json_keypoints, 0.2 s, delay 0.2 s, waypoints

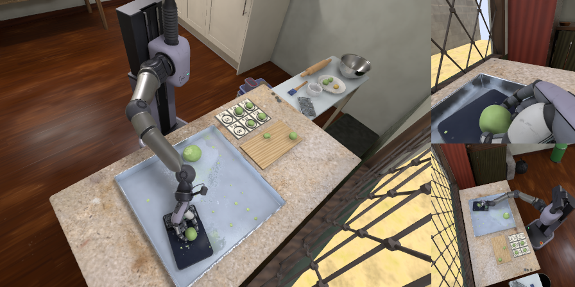R 598 -613 67, 73 -18 -65, -24 -97 0, 21, tips 12 15 104, 12 61 105, 6 37 59, -8 34 53. Base. Camera 701 -772 863, -24 54 -81, 85 52 10
{"arm": {"points": [510.1, -591.2, 145.5, 603.2, -593.2, 67.1, 593.2, -633.2, 67.0], "thumb": [12.5, 15.3, 104.1], "index": [12.4, 61.4, 105.1], "middle": [5.6, 36.9, 58.9], "ring": [-8.4, 33.7, 52.8]}, "base": [0.0, 0.0, 0.000]}

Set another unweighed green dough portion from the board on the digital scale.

{"arm": {"points": [510.1, -593.1, 130.1, 605.5, -587.1, 51.7, 590.8, -644.5, 51.8], "thumb": [12.4, 3.3, 104.2], "index": [12.2, 75.8, 105.3], "middle": [5.6, 36.9, 61.5], "ring": [-8.4, 33.7, 54.8]}, "base": [0.2, 0.3, 0.000]}
